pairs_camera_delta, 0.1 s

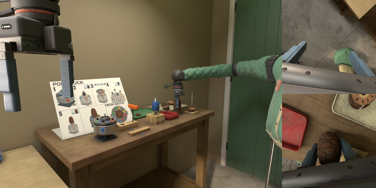R 254 82 1329, 1 99 15, 23 -15 96, 54. L -167 4 332, 1 99 16, 30 -15 94, 110. Base. Camera 350, -1 -99 -16

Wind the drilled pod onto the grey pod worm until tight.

R: position x=-20 y=-46 z=-28 rotation rx=-0.1 ry=-1.8 rz=-0.3 grip=-10 | L: position x=+0 y=+0 z=+0 | base forward=+0 left=+0 turn_left=+0.0
